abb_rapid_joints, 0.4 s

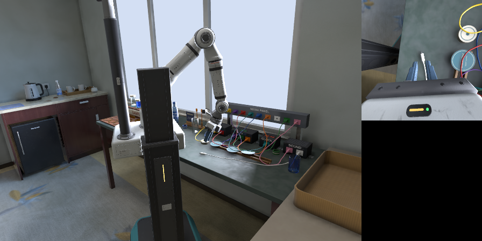R joints 98 41 130 16 31 -156, 49 -304 103, 19 35 -92, 70 -70 -12, 22. Torso joints 584. Base. Camera -1116 99 615, 93 -20 -30, -23 -97 -6
MoveAbsJ [98.0,41.5,130.0,15.6,31.4,-156.3], vmax, fine, tool0;
g_MoveTo 21.5;
Set_torso [583.6];
Set_base [0.0,0.0,0.0];

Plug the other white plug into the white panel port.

MoveAbsJ [95.4,47.0,130.1,14.6,25.8,-159.7], vmax, fine, tool0;
